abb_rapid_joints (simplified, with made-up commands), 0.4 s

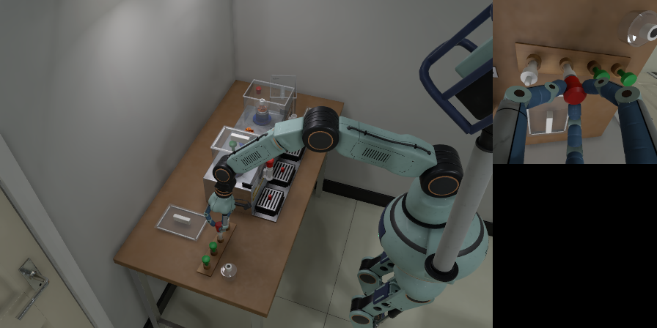R joints -12 61 66 15 42 -69, 631 189 827, 8 21 -97, 33 92 23, 24, tips 0 -21 146, 17 9 146, -18 10 145. Torso joints 308. Base. Camera 194 987 2078, 26 -64 -72, -93 -36 -2
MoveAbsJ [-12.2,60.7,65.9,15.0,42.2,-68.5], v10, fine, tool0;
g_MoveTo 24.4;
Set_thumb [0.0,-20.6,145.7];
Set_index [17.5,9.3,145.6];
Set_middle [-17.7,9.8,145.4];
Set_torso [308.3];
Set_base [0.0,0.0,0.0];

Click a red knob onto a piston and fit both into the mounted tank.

MoveAbsJ [-12.2,61.2,65.8,15.0,41.9,-68.7], v10, fine, tool0;
g_MoveTo 40.9;
Set_thumb [0.0,20.8,111.5];
Set_index [-28.6,-15.7,92.5];
Set_middle [28.5,-16.1,93.3];
Set_base [0.2,0.0,0.0];
